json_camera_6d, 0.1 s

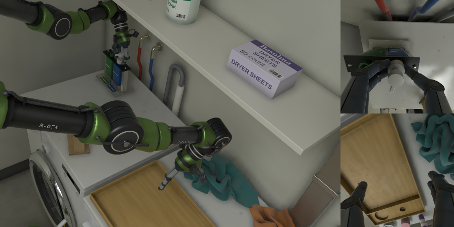R 41 233 1172, -16 73 67, 92 -14 36, 126, tips 0 -75 146, 12 74 147, -12 74 147. L -227 -250 1584, -15 73 67, 56 62 -55, 27, tips 0 22 146, 12 -22 147, -12 -23 147. Base. Camera 1086, 15 -73 -67
{"right": {"position": [0.041, 0.233, 1.172], "rotation": [-0.355, -0.673, 0.649, 0.922, -0.135, 0.363], "gripper": 0.126, "thumb": [0.000, -0.075, 0.146], "index": [0.012, 0.074, 0.147], "middle": [-0.012, 0.074, 0.147]}, "left": {"position": [-0.227, -0.250, 1.584], "rotation": [0.815, -0.293, 0.500, 0.559, 0.622, -0.548], "gripper": 0.027, "thumb": [0.000, 0.022, 0.146], "index": [0.012, -0.022, 0.147], "middle": [-0.012, -0.023, 0.147]}, "base": [0.000, 0.000, 0.000]}

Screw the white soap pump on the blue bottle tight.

{"right": {"position": [0.041, 0.233, 1.172], "rotation": [-0.355, -0.673, 0.649, 0.922, -0.135, 0.364], "gripper": 0.126, "thumb": [0.000, -0.075, 0.146], "index": [0.012, 0.074, 0.147], "middle": [-0.012, 0.074, 0.147]}, "left": {"position": [-0.227, -0.251, 1.585], "rotation": [0.457, -0.550, 0.699, 0.876, 0.416, -0.245], "gripper": 0.032, "thumb": [0.000, 0.025, 0.146], "index": [0.012, -0.025, 0.147], "middle": [-0.012, -0.026, 0.147]}, "base": [0.000, 0.000, 0.000]}
